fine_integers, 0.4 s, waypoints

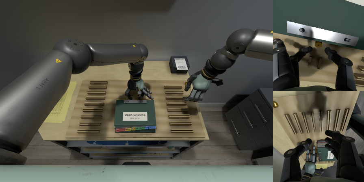R 490 -264 178, 1 21 -98, -100 0 -1, 37, tips 0 -28 145, 23 27 146, 0 26 147, -23 26 147. L 542 5 54, -22 2 -98, -13 99 5, 34, tips 0 27 145, 23 -98 133, 0 -25 147, -23 -100 131. Base. Head 0 55. Camera 128 -2 721, 57 0 -82, 0 -100 0
48983,-26420,17797,-21064,21053,2075,3661,0,-2829,14476,2303,2685,14647,0,2602,14666,-2303,2613,14668,54159,517,5427,2022,-29148,-481,3450,0,2702,14480,2303,-9772,13342,0,-2517,14658,-2303,-10015,13137,0,0,0,7,9594

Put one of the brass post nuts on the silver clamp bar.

48978,-26414,17801,-21064,21051,2077,3711,0,-2844,14470,2303,2736,14689,0,2634,14671,-2303,2643,14673,53408,599,2951,2021,-29146,-476,3454,0,2673,14471,2303,-10233,12875,0,-2528,14652,-2303,-10393,12757,1,-1,-1,8,9594
